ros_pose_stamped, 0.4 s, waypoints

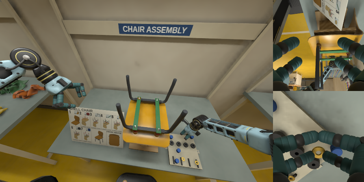R 448 -350 766, 5 5 -100, 67 -75 0, 0, tips 19 -6 109, 19 7 109, -19 14 109, -19 -14 109. L 385 306 1167, -7 -45 -89, 99 -16 0, 54, tips 19 35 117, 19 -35 118, -19 -35 118, -19 35 118. Base. Camera 135 7 1504, 72 6 -70, 8 -100 0
right_pose: {position: {x: 0.4478, y: -0.3500, z: 0.7663}, orientation: {x: -0.934, y: -0.357, z: -0.033, w: 0.012}}
right_gripper: {position: 0.0000}
right_thumb: {thumb_x: 0.0186, thumb_y: -0.0062, thumb_z: 0.1087}
right_index: {index_x: 0.0186, index_y: 0.0066, index_z: 0.1089}
right_middle: {middle_x: -0.0186, middle_y: 0.0136, middle_z: 0.1092}
right_ring: {ring_x: -0.0186, ring_y: -0.0140, ring_z: 0.1093}
left_pose: {position: {x: 0.3854, y: 0.3058, z: 1.1669}, orientation: {x: 0.740, y: 0.631, z: -0.178, w: 0.152}}
left_gripper: {position: 0.0536}
left_thumb: {thumb_x: 0.0186, thumb_y: 0.0348, thumb_z: 0.1175}
left_index: {index_x: 0.0186, index_y: -0.0350, index_z: 0.1176}
left_middle: {middle_x: -0.0186, middle_y: -0.0349, middle_z: 0.1175}
left_ring: {ring_x: -0.0186, ring_y: 0.0352, ring_z: 0.1179}
base: {forward: 0.0000, left: 0.0000, turn_left: 0.000}

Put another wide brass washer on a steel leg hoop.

right_pose: {position: {x: 0.4581, y: -0.3216, z: 0.9127}, orientation: {x: -0.929, y: -0.369, z: -0.031, w: 0.012}}
right_thumb: {thumb_x: 0.0186, thumb_y: -0.0053, thumb_z: 0.1079}
right_index: {index_x: 0.0186, index_y: 0.0054, index_z: 0.1076}
right_middle: {middle_x: -0.0186, middle_y: 0.0096, middle_z: 0.1079}
right_ring: {ring_x: -0.0186, ring_y: -0.0104, ring_z: 0.1078}
left_pose: {position: {x: 0.3856, y: 0.3060, z: 1.1668}, orientation: {x: 0.740, y: 0.631, z: -0.178, w: 0.152}}
left_thumb: {thumb_x: 0.0186, thumb_y: 0.0343, thumb_z: 0.1168}
left_index: {index_x: 0.0186, index_y: -0.0354, index_z: 0.1177}
left_middle: {middle_x: -0.0186, middle_y: -0.0353, middle_z: 0.1176}
left_ring: {ring_x: -0.0186, ring_y: 0.0357, ring_z: 0.1174}
base: {forward: 0.0001, left: -0.0001, turn_left: 0.000}
